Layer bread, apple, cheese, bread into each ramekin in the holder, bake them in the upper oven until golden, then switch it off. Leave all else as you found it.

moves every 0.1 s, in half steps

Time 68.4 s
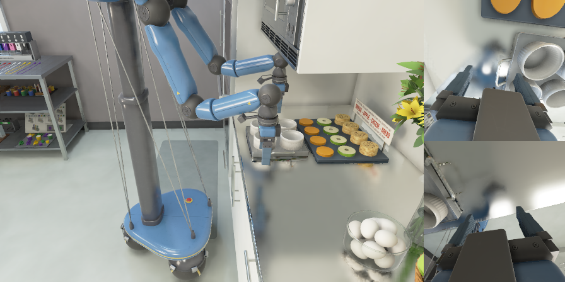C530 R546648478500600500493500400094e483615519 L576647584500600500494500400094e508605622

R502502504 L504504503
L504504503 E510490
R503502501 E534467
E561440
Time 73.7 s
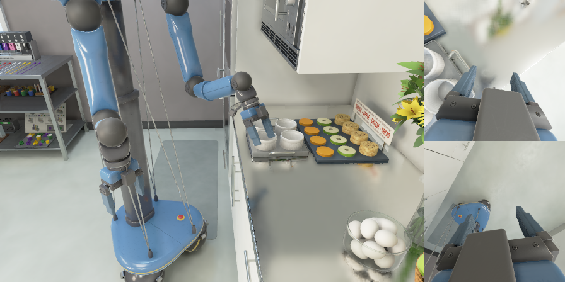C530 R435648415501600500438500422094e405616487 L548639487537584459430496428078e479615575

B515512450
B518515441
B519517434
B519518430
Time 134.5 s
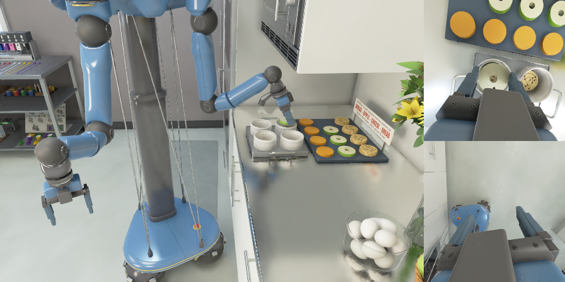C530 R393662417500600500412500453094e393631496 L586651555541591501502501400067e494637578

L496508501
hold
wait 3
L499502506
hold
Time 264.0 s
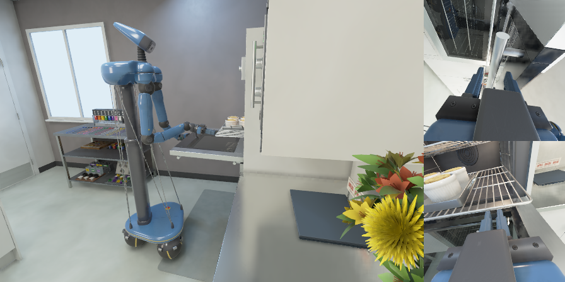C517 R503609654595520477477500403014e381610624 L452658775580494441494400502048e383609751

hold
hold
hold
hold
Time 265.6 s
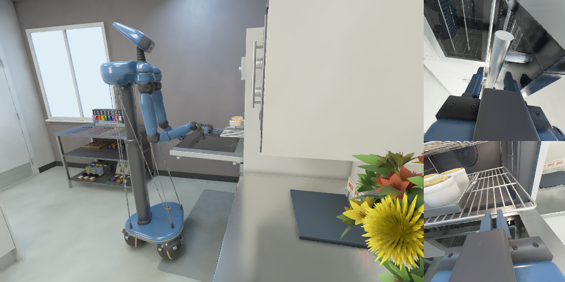C517 R519609650595520477476500403014e391611630 L460657769580494441494400502048e383610748

R595506474 L537500476
R593508474 L526500481500498500463
R591508476 L513500489
R591508476 L507502495
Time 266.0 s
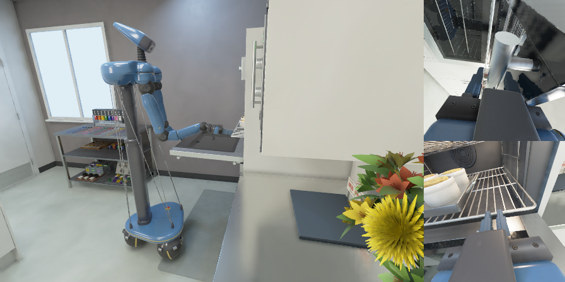C517 R539609645595520477476500403014e407609634 L464656766581494441494400502041e384610746

R591508476
R593508476
R593508474
R589510475
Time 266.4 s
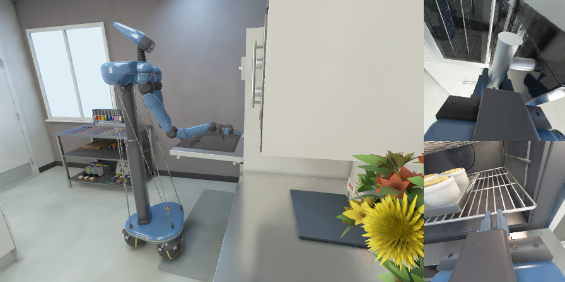C517 R558609641595520477476500403014e424603636 L464657766581494441494400502027e384610746

R579510478
R568510481
R552510485
R536510488
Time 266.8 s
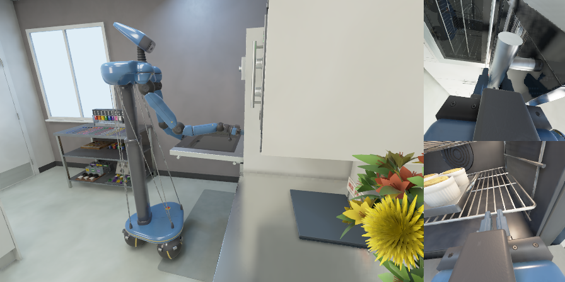C517 R570609638595520477476500403014e437596636 L464657766581494441494400502027e384610746

R519508492
hold
hold
R494510499
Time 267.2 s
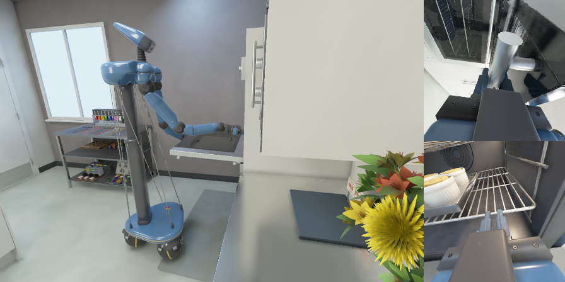C517 R571609637595520477476500403014e439595636 L464657766581494441494400502027e383610746

R475510503
R447506508500502500500
R421504502500504500500
R417506465496512500500
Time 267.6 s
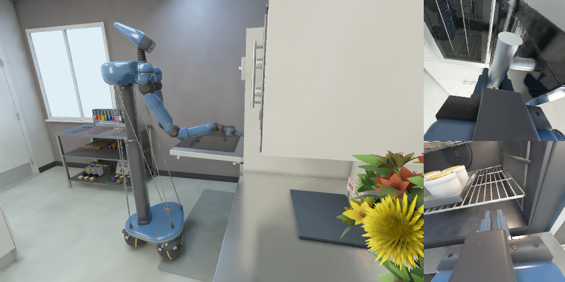C517 R557610638594521475474499403014e427602635 L464657766581494441494400502027e383610746

R428506422494520501500
R447508392492524501500
R463508379492524501500
R471506376492526501500
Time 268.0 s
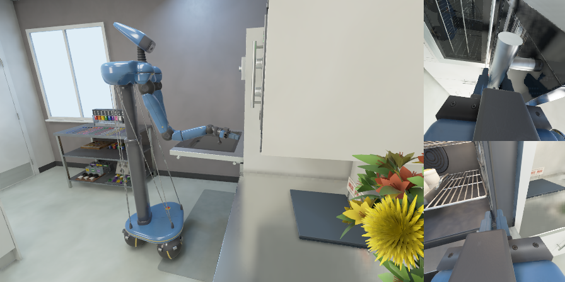C517 R545610615588519458458494409014e417606631 L464657766581494441494400502027e384610746

R473506376492526503500
R479504377492526503500
R483504377492526501505
R489504376492524501500
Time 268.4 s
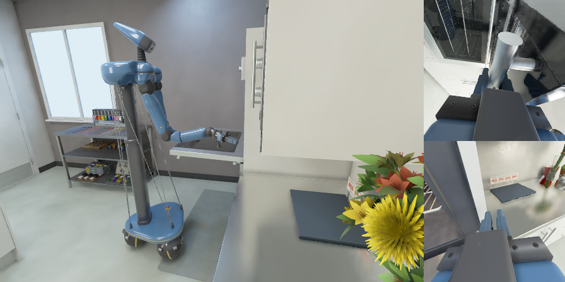C517 R540610592580518442443488418014e416606627 L464657766581494441494400502027e384610746

R495506377492522503514
R503506378494520503500
R507504378494518503517
R511504378495516506500
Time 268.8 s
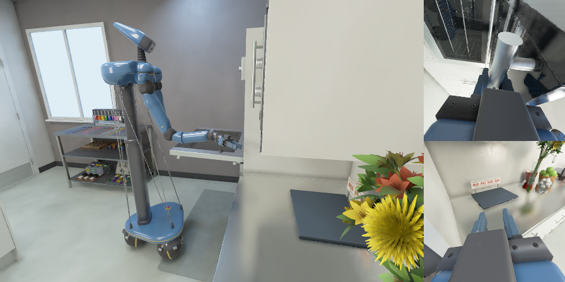C517 R539610562569516429431482430038e423604621 L464657766581494441494400502027e384610746

R517504381495514506508
R519504381497512506500
R521506380497510506504
R523506380499508508500
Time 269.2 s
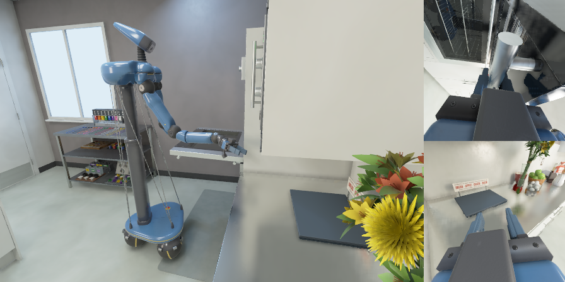C517 R542609536562517423426477436050e434596610 L464657766581494441494400502027e384610746

R523506382501506508500
R520504388503504508500
R519504397503502508500
R516506423503500506500
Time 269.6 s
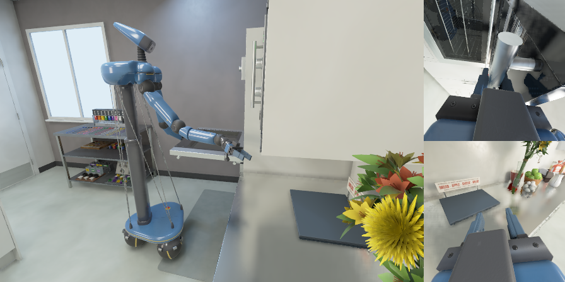C517 R544608514559522422427474437050e444584597 L464657766581494441494400502027e384610746

R513510451 L504498496
R513510475 L504488496
R511510487500502500500 L504472498502500502500
L504446498
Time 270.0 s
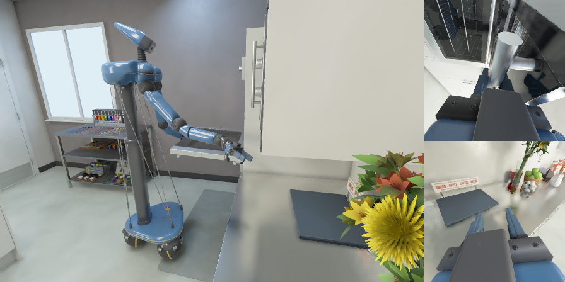C517 R544607510559523422427474437050e446581593 L463653766581496441496400501027e382610744

L504420498
L508396497
L515380496
L521374494500500496500
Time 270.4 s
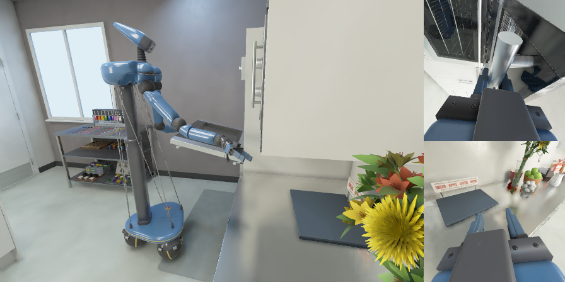C517 R544607510558523422427474437050e446581593 L464631766581497441497400501028e376611735

L527374491
L533376490
L539378488500502498500
L546380487
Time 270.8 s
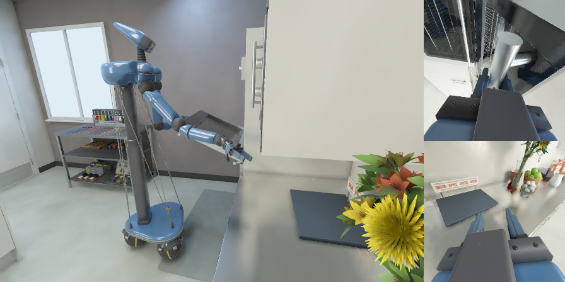C517 R544607510558523422427474437050e446581593 L469609765581498441498400501028e375611733

L552382485
L558384484
L562388483
L568392481
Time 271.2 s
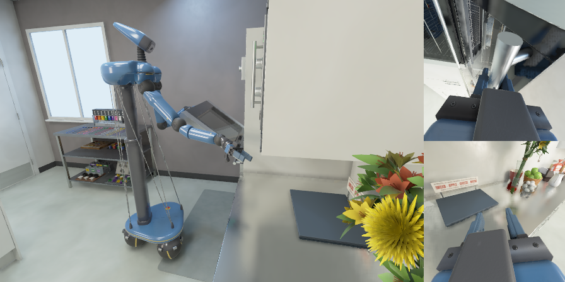C517 R544607510558523422427474437050e446581593 L481581762581498441498400501028e381611740

L573396480500500498500
L577402478
L583404479
L587410477
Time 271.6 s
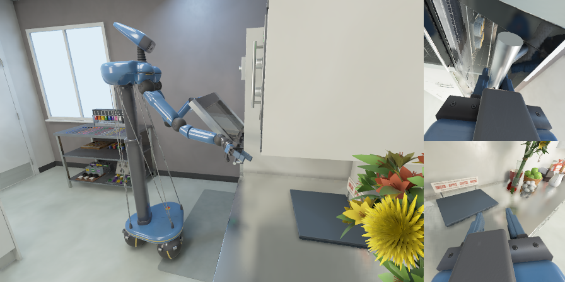C517 R544607510558523422427474437050e446581593 L497560758581498441498400500028e396607750

L591414476500500500500
L593420474
L598424472
L600430470
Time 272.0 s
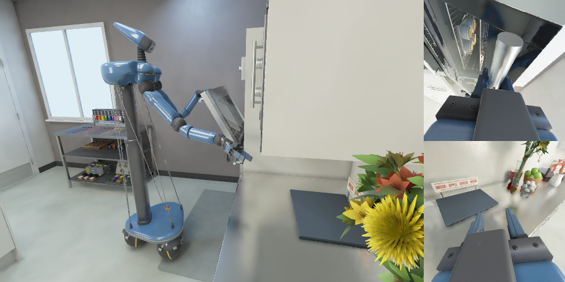C517 R544607510558523422427474437050e446581593 L516542753580500441500400500028e417598757

L604436471
L608440469498498498500
L610446470
L612452468
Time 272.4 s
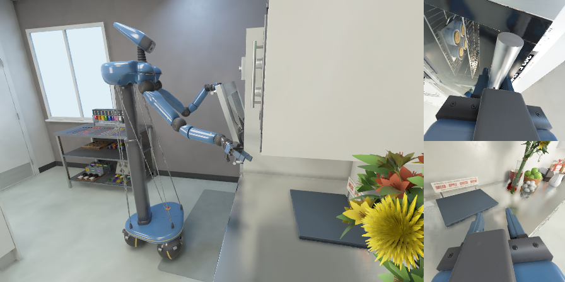C517 R544607510558523422427474437050e446581593 L539529748580500441500400500028e437585758

L612458468
L614466466500498500500
L610472466
L596480470
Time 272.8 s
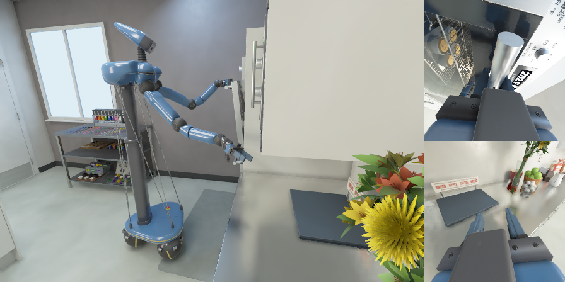C517 R545608511558523422427474437050e446581593 L563521742581501441501400500028e452567755

L575488474
L550496481
L530500485
L517502488
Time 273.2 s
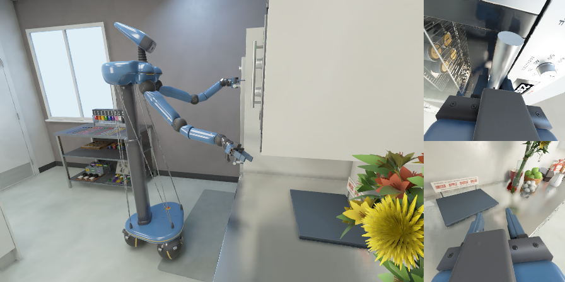C517 R545608510558523422427474437050e446581593 L574519739581501441501400500028e459555754

L513502489
hold
L505504490
hold
